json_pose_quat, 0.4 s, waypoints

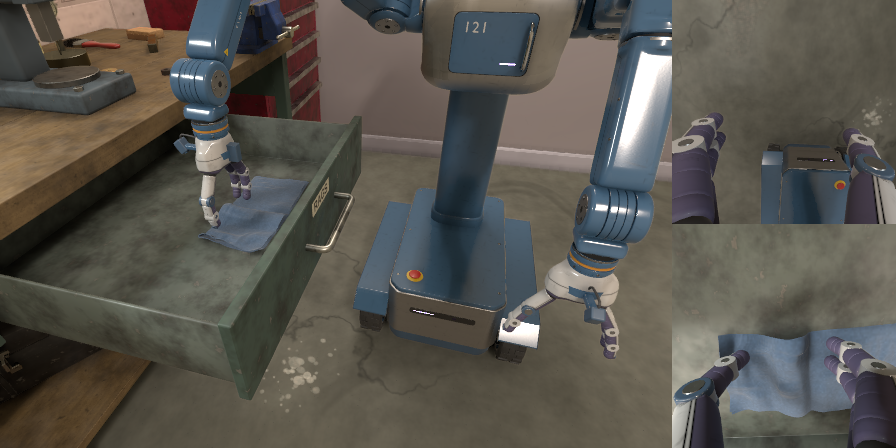R 550 -438 660, 1 0 -100, -100 -2 -1, 85, tips 0 -48 148, 12 55 149, -12 54 149. L 590 175 539, 5 -1 -100, 1 -100 1, 126, tips 0 75 145, 12 -74 147, -12 -74 147. Camera 1103 -30 1085, -76 -26 -59, -30 95 -3
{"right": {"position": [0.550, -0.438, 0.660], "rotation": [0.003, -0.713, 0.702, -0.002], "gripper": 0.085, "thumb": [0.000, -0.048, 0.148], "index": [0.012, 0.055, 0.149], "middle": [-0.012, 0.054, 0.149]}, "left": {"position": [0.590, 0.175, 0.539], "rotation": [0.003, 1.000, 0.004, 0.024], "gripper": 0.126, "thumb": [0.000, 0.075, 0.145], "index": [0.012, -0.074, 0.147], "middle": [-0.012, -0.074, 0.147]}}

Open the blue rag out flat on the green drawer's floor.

{"right": {"position": [0.539, -0.417, 0.685], "rotation": [0.004, -0.609, 0.793, -0.003], "gripper": 0.086, "thumb": [0.000, -0.052, 0.146], "index": [0.012, 0.050, 0.147], "middle": [-0.012, 0.051, 0.147]}, "left": {"rotation": [0.002, 1.000, 0.004, 0.025]}}
